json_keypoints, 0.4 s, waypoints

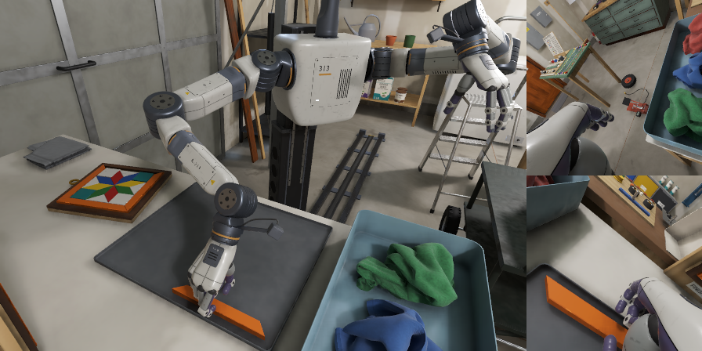R 558 -512 30, 0 1 -100, 64 -76 -1, 19, tips 17 23 107, 17 70 108, 7 44 74, -10 40 66, -22 39 59. L 525 113 359, 0 0 -100, -100 0 0, 96, tips 15 12 123, 21 -106 124, 4 -106 125, -13 -107 122, -28 -104 102. Base. Camera 986 -602 608, -79 34 -52, 38 93 3
{"right": {"points": [557.5, -513.7, 150.3, 545.3, -497.5, 30.5, 570.5, -527.4, 30.3], "thumb": [16.9, 23.2, 106.8], "index": [17.3, 70.5, 107.8], "middle": [6.5, 44.0, 73.7], "ring": [-9.9, 40.1, 65.9], "little": [-21.7, 39.5, 59.0]}, "left": {"points": [525.2, 112.7, 479.5, 467.2, 112.7, 359.5, 583.2, 112.6, 359.5], "thumb": [15.1, 12.0, 123.1], "index": [21.1, -105.7, 124.2], "middle": [4.0, -106.2, 125.3], "ring": [-12.5, -106.9, 121.5], "little": [-28.1, -104.4, 102.2]}, "base": [0.0, 0.0, 0.000]}

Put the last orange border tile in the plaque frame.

{"right": {"points": [558.6, -513.2, 131.1, 545.8, -498.5, 11.2, 570.7, -528.1, 11.1], "thumb": [17.3, 23.3, 107.3], "index": [18.1, 70.6, 107.8], "middle": [6.5, 43.8, 72.9], "ring": [-9.9, 40.0, 65.8], "little": [-21.4, 39.5, 58.7]}, "left": {"points": [525.4, 112.7, 479.4, 467.3, 112.7, 359.4, 583.3, 112.6, 359.4]}}
